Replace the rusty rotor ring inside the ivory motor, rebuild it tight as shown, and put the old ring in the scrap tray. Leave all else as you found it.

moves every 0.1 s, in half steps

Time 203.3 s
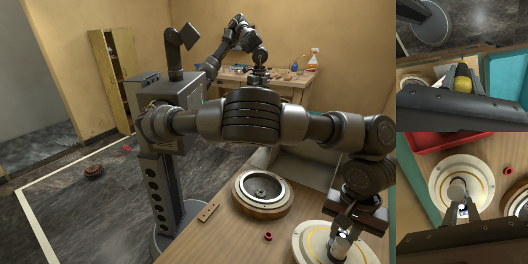C528 R585623328500600500423500563016e525537335 L576587496500600500589500545029e561501556

hold
hold
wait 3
R498480502
R498462502
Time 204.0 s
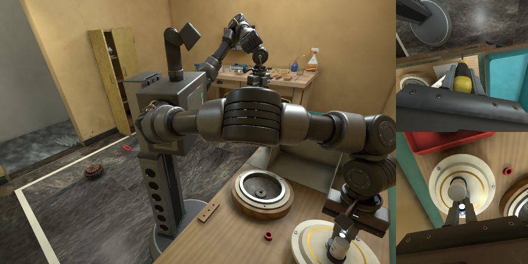C528 R585622327500600500423500563014e525536335 L576587496499600500589500545029e561501556

R499440504
R495428515
R479426547
R464442578
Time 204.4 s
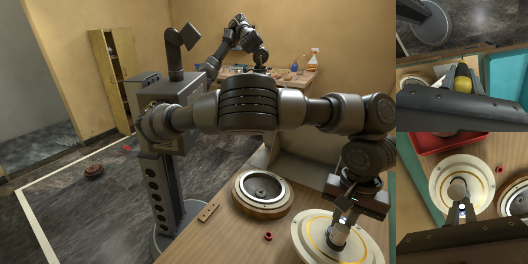C528 R584612332500600500423501563014e523530336 L576587496499600500589500545029e561501556

R454460598
R450476604
R452482606e482482496
R451482608e488472508
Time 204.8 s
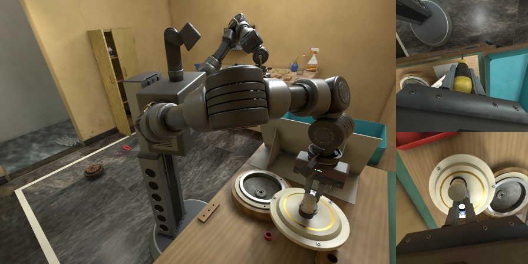C528 R575609352500600500423501563014e517526333 L576587496499600500589500545029e561501556

R451480608e492462519
R449480608e499466524
R449482608e506474526
R451482608e514478530
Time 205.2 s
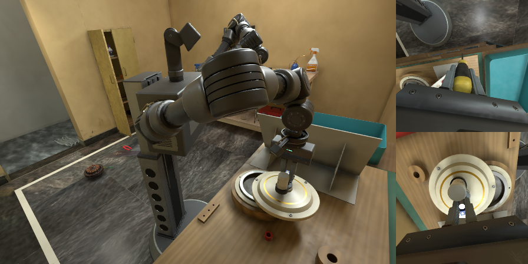C528 R566608373501600500423501563014e517521337 L576587496499600500589500545029e561501556

R452482606e517476535
R453486602e522480540
R460504587e527492537
R471524565e532508530
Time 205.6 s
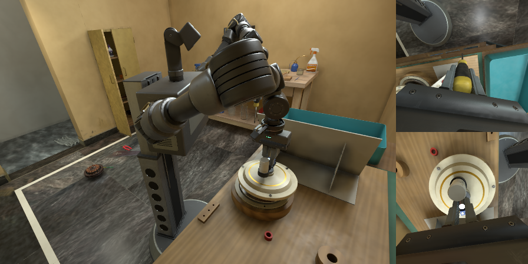C528 R558608391501600500423501563014e522518343 L576587496499600500589500545029e561501556

R484540535e531520519
R493540513e523524509
R498522502e512516503
Re503504503
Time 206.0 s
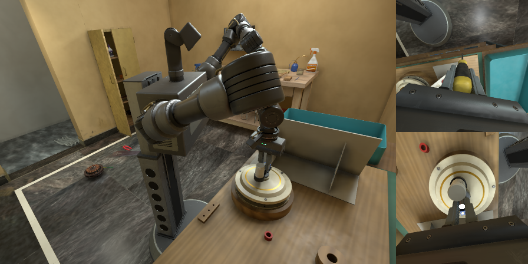C528 R557617394500600500423500563014e527523345 L576587496499600500589500545029e561501556

hold
hold
hold
hold
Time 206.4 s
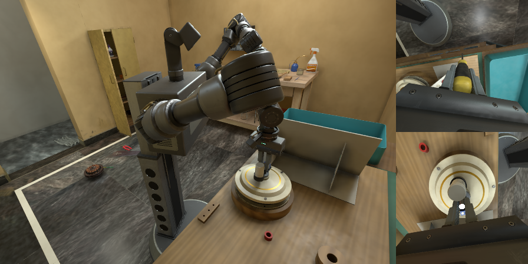C528 R556616394500600500423500563014e527523345 L576587496499600500589500545029e561501556

R498496498
R498500500e500502500
R496504499e502506500
R498502502e503502505
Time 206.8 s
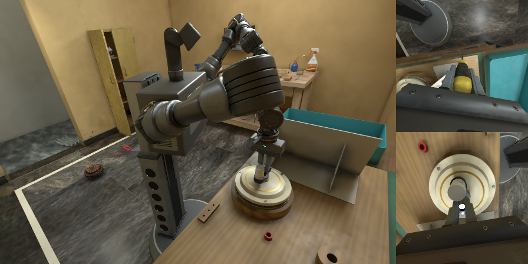C528 R556619394500600500423500563014e528525345 L576587496499600500589500545029e561501556

Re500498502
hold
R498488502
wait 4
R495488503
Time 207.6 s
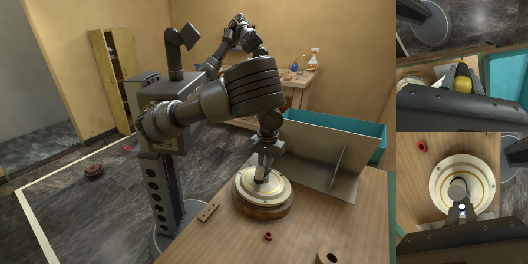C528 R556619394500600500423500563014e528525345 L576587496499600500589500545029e561501556

hold
hold
hold
R500494500
R500502500
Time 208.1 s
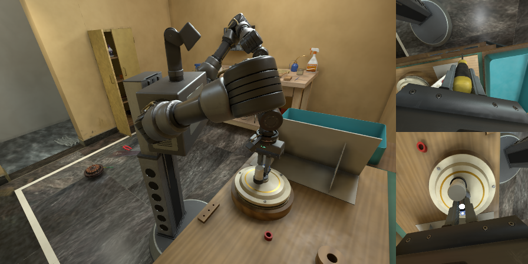C528 R556620394500600500423500563014e528525345 L576587496499600500589500545029e561501556

R498508500e505506505
R498506502e505506503
R498498502e502502502
R498494502e500500502
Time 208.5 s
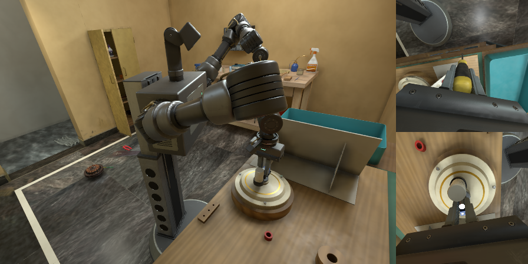C528 R556622394500600500423500563014e529527345 L576587496499600500589500545029e561501556

Re500498502
Re500496502
Re500496502
Re500496502
Re498496502
R498504502500500500524
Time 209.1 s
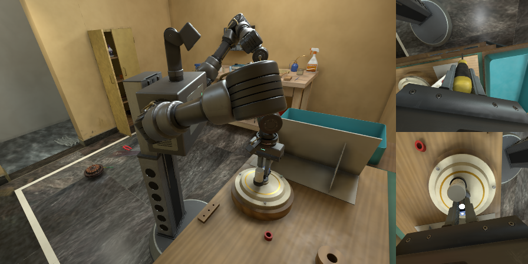C528 R556622394500600500423500563014e529527345 L576587496499600500589500545029e561501556

hold
hold
hold
hold
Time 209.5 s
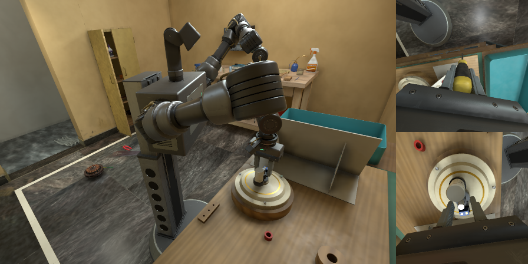C528 R556623394500600500423500563038e529527345 L576587496500600500589500545029e561501556

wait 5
R500500498
hold
R500500498
hold
hold
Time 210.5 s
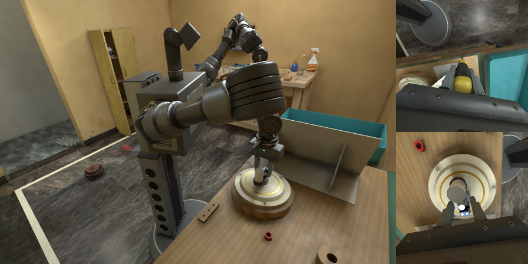C528 R556623394500600500423500563038e529528345 L576587496500600500589500545029e561501556

hold
R500460500e483468502 L486496479500506500500
R500424498500494500518e467444503 L471494457500514500500
R501408488500460498500e453436498 L457492437500520500500
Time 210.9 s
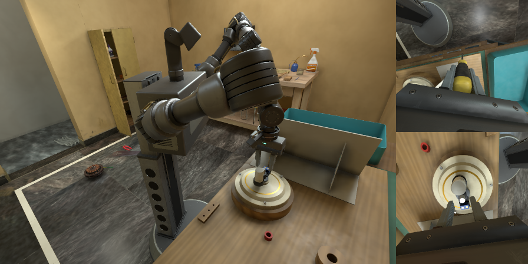C528 R557614394500600500420500561040e526522345 L572587491500600500592500540029e562500553

R500424473500422500500e453450490 L449492425500524500500
R504444454500394500500e455466482 L446492418498524500500
R510462439500384502500e457480474 L446492418498524500500
R510474428498380502500e457488470 L448492421500524500500
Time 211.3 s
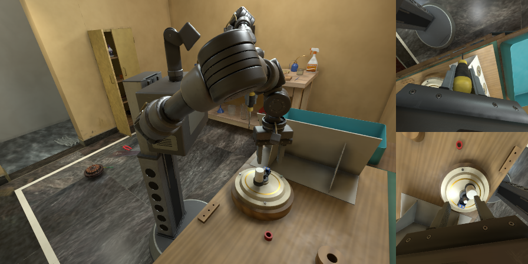C528 R558603384500600500400500494056e517515342 L562585476500600500597500524029e561495539

R511478425498378500500e459490472 L448492421500526500500
R509478424498380500500e461488475 L448492423500526502500
R510478426500380500500e464488480 L449492425498524502500
R509480430498386500500e469488485 L460494440498518502500
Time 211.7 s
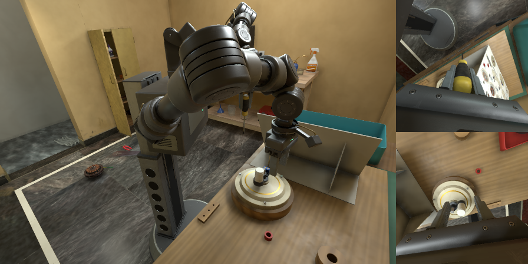C528 R559599369500600501435501424056e509513337 L552584461500600500600500508029e559491523

R510482439498398500500e474490490 L471496455498514500500
R504490462498434500500 L485496476500508500500
R501494486
R500498498
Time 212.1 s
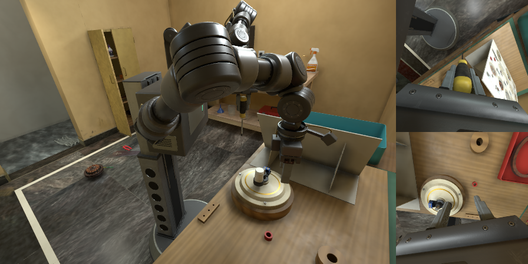C528 R560597363501600500469500405056e505512335 L549583456500600500600500503029e558490517

hold
hold
hold
hold
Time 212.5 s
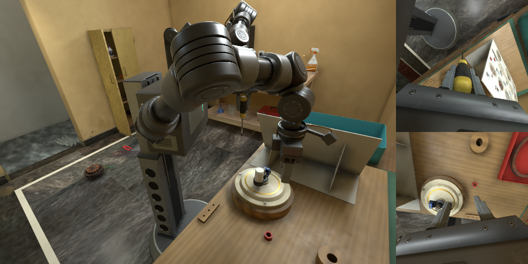C528 R560597362501600500469500405056e505512335 L549583456500600500600500503029e558490517

B500500494
B500500482
B500500468
B500500455
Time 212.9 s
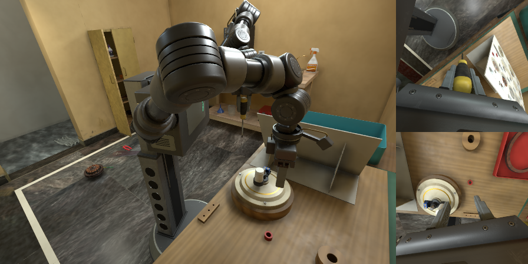C528 R554597357501600500463500407056e499512333 L548583451500600500600500496029e560490513

R497500495 L497500495 B500500445
R497500497 B500500436
R496500499 B500500430
B500500425
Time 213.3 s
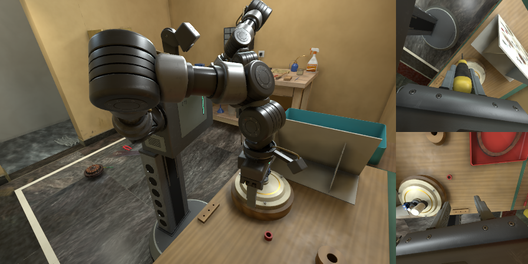C528 R530597341501600500445500416056e474512329 L544584435500600500597500477029e567490494

L498498500 B500500423
B500500423
B500500426
B500500430
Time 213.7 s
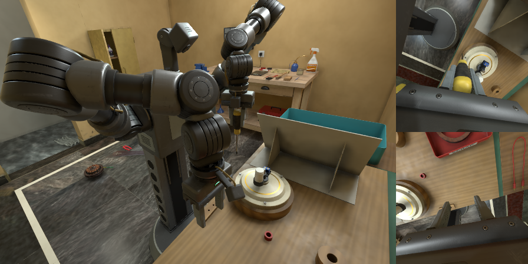C528 R501597330501600500428500431056e443512331 L534583418500600500590500456029e571490470

B500500439
L502500502 B500500449
B500500459
L503500503 B500500471
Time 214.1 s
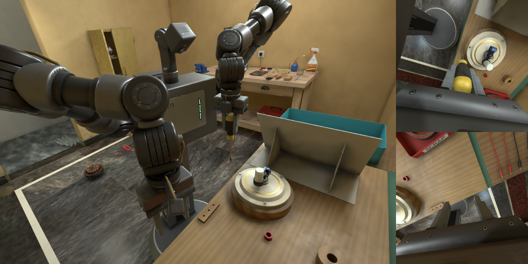C528 R481597326501600499419500442056e422512336 L527583409500600500582500443029e570490453

R504500501 B500500485
R506500501
hold
hold
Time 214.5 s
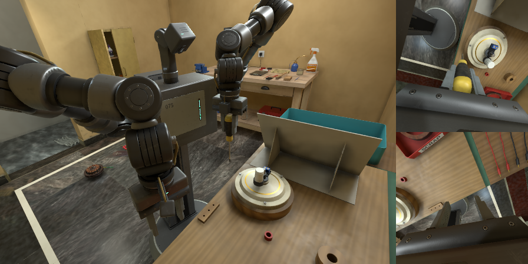C528 R479597326501600499418500443056e419512337 L527583408500600500581500442029e570490451

hold
hold
L527520498500476500500
L554544498500454500500
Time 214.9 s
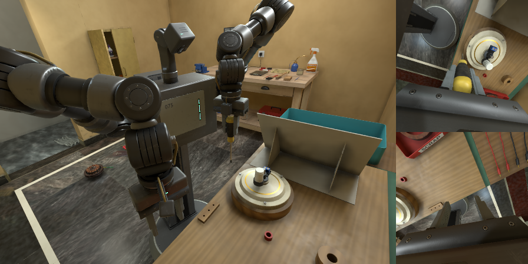C528 R479597326501600499418500443056e419512337 L529586408500600500587500450029e571491451

L553562500500446500500
L535562500500452500500
L512542501500470500500
hold
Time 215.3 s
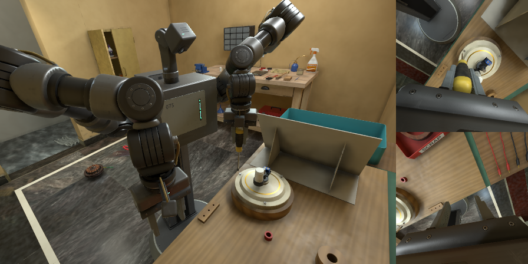C528 R479597326501600499418500443056e419512337 L536596407500600500597500475029e578498446

hold
hold
hold
L511514505500496500500e502502500
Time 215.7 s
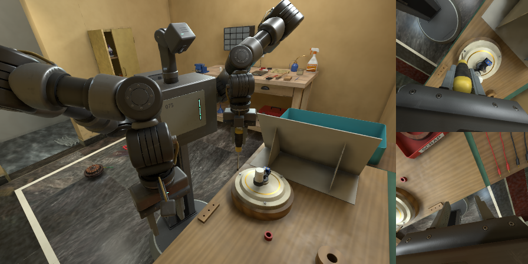C528 R479597326501600499418500443056e419512337 L535596408500600500597500476029e578498446

L516526510500494500500
L514530509500494500500
L507524506
L503516503
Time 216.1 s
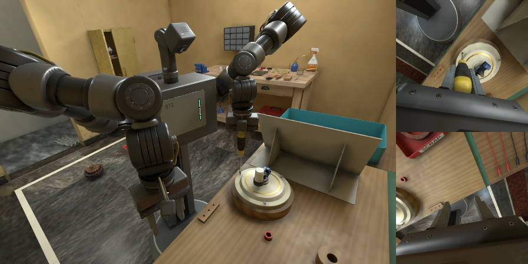C528 R479597326501600499418500443056e419512337 L538601409500600500598500479029e580500445

hold
hold
hold
hold
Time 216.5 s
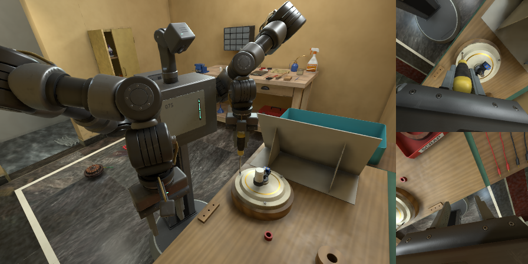C528 R479597326501600499418500443056e419512337 L538601409500600500598500479029e580500445

L500506500502550500500
L500506502502598500500e501506494
L500506502500628500500
L500506502500632500500e501504496
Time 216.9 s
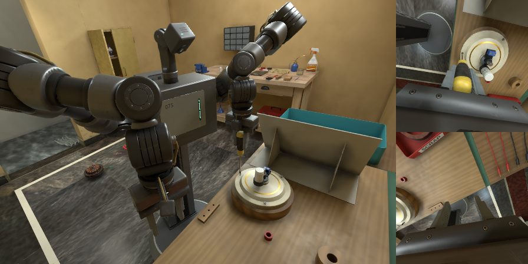C528 R479597326501600499418500443056e419512337 L537601409500600500566500425029e581500445

L500506502500632500500
L500506502500630500500e501504494
L500506502500632500500
L502506500500632500500e503504497
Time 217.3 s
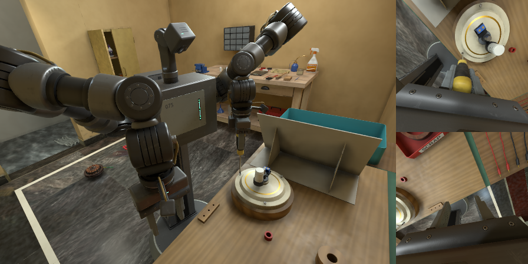C528 R479597326501600499418500443056e419512337 L537601410501600501484501401029e581501444

L502506500500632502500
L502506500500632502500e506506499
L502506500498632502500
L502506498498632502500e506506499
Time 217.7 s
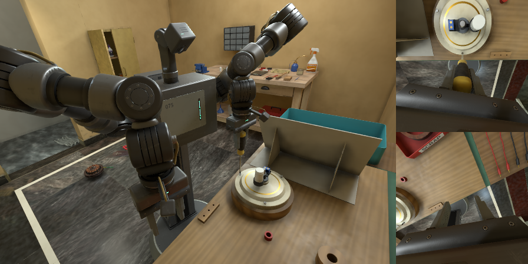C528 R479597326501600499418500443056e419512337 L538601410501600501414501450029e581501444

L500506498500632502500
L500506498500632502500e506508499
L500506498499632504500
L500506498499632504500e510508500
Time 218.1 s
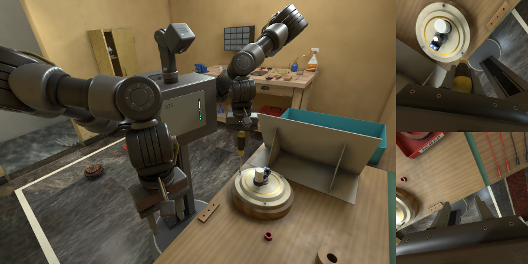C528 R479597326501600499418500443056e419512337 L538601410502600501406501535029e582502444

L500506498499632504500
L498506498499632504500e509508498
L498506498501632504500
L498506498502632502500e507508497
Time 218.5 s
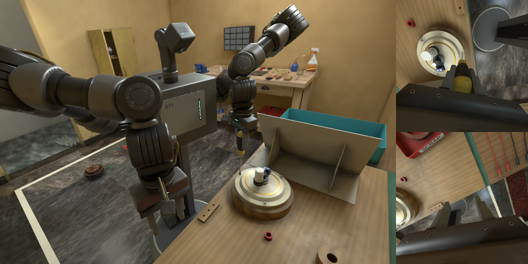C528 R479597326501600499418500443056e419512337 L539601409502600500468501595029e583503444

L497506497502632502500
L497506497502632502500e505508495
L497506497502632502500
L498506500502624502500e507508497
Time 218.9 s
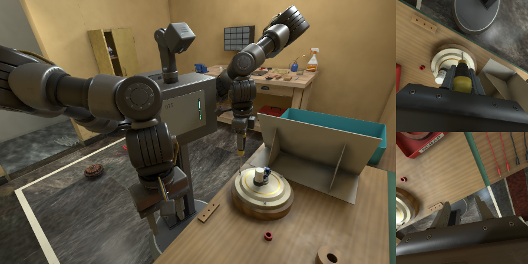C528 R479597326501600499418500443056e419512337 L538601409502600500553500585029e583503443

L498506500502584502500
L500506500502538502500
hold
hold
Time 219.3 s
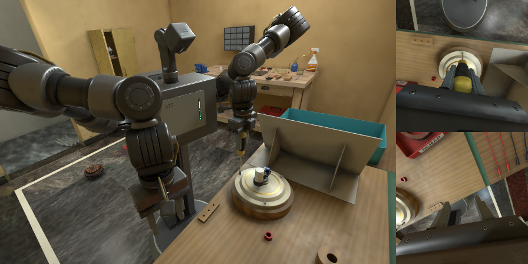C528 R479597326501600499418500443056e419512337 L538601409501600500573500569029e583504443

hold
L500496500
L500488500502492502500
L502486500502450502500e499490512
L502490502500404500500e498492510
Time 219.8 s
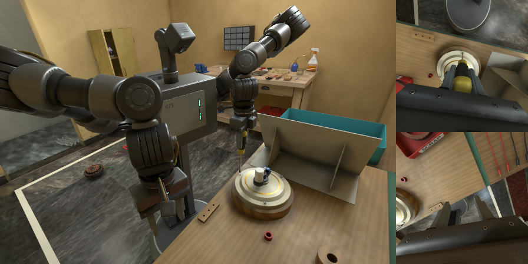C528 R479597326501600499418500443056e419512337 L539599409500600500557500582029e584503445

L501496504500376500500e499494506
L499500504500370500500
L502500502500370500500
L500500502500368500500e497498503
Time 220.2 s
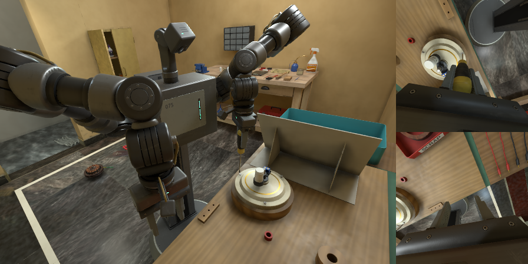C528 R479597326501600499418500443056e419512337 L539599409500600500473500596029e584503445

L499500504500368500500
L497498503500368500500
L497498503500368500500e495494503
L498500502500368498500
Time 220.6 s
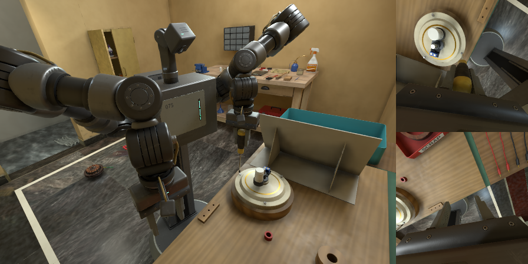C528 R479597326501600499418500443056e419512337 L538599410500600500408500539029e583502446

L498500502500368498500
L496500499500368500500e494496499
L496500499500370500500
L496500499500368500500
